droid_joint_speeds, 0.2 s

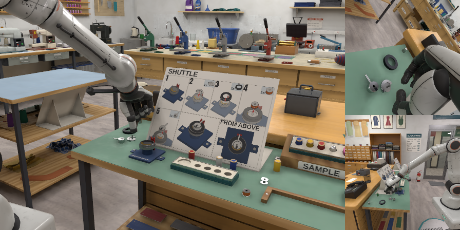R joints 18 8 119 47 26 -92, 633 -104 48, 14 -12 -98, 94 34 9, 5, tips 24 48 155, 25 86 157, 9 62 105, -14 57 93, -30 55 84. Torso joints 424. Camera -317 -595 447, 89 33 -31, 35 -94 2

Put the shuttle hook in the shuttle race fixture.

[-0.14, 0.14, 0.05, 0.38, -0.23, -0.20, 0.97, 0.000, 0.000, 0.000, 0.000, 0.000, 0.000, 0.000, 0.000, 0.000, 0.000, 0.000, 0.000, 0.000, 0.000, 0.000, 0.000]
